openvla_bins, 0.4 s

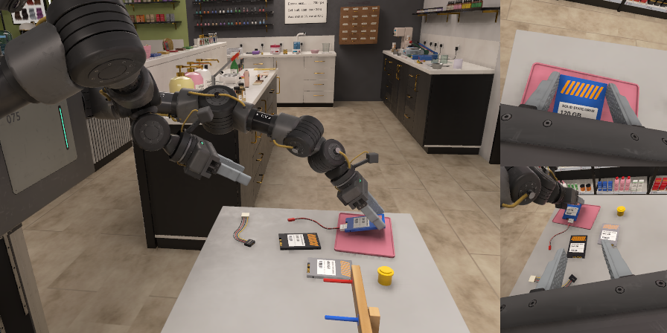R -20 16 834, 84 40 36, 24 32 -92, 52. L 330 129 1000, 66 74 8, -27 34 -90, 69. Camera 524, -3 -94 -34

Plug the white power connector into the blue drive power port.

128 128 128 128 128 128 120 131 135 130 128 128 128 137
